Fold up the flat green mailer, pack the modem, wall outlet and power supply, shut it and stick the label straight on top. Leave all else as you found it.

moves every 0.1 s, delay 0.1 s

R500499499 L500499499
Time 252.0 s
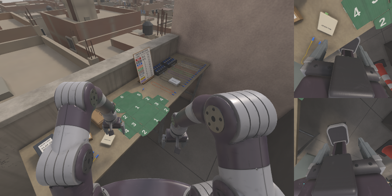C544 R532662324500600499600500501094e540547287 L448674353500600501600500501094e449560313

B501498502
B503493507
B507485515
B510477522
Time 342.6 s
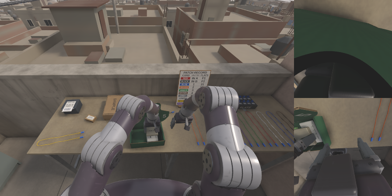C544 R550676363493600506599506510090e550565314 L507692366500600500600500509079e484585323

L500514499
L499512499
L499509499500500500511
L499505499
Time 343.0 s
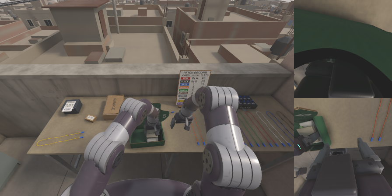C544 R550676363493600506599506510090e550565314 L507699366500600500600500510079e485590325

hold
hold
hold
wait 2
L499491498
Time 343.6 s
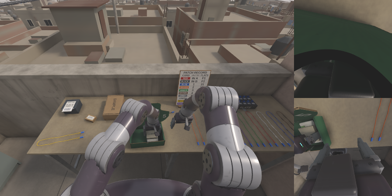C544 R550676363493600506599506510090e550565314 L507701366500600500600500510090e485591325

L499482498
L497470497
L492464495500499500500
L476469492501495501500
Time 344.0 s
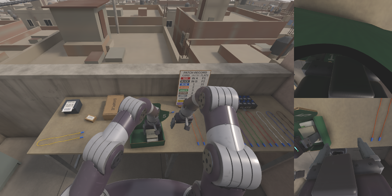C544 R550676363493600506599506510090e550565314 L506694365500600501600500510090e484586323

L460479489501491501500
L450489487501489502500
L447494488501488502500
L446496488501488502500
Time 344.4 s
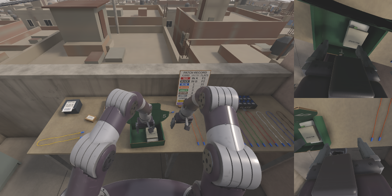C544 R550676363493600506599507510090e550565314 L492684362499600502598501520090e476573320

L446497487502488502500
L446497489502487502500
L446497492502487503497
L446498498502487503500
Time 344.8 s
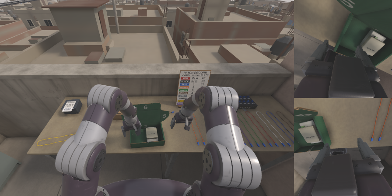C544 R550676363493600506599507510090e550565314 L470683358496600505593502537090e464567318

L446499504502486503495
L446499509502485503500
L446500512502485503500
L447500514502485503500
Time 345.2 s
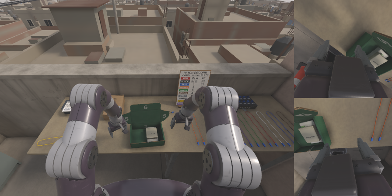C544 R550676363493600506599506510090e550565314 L448683359492600506583503555084e452567319

L448500515502485503495
L447499515503485503500
L447500515503485503497
L447500515503486503500
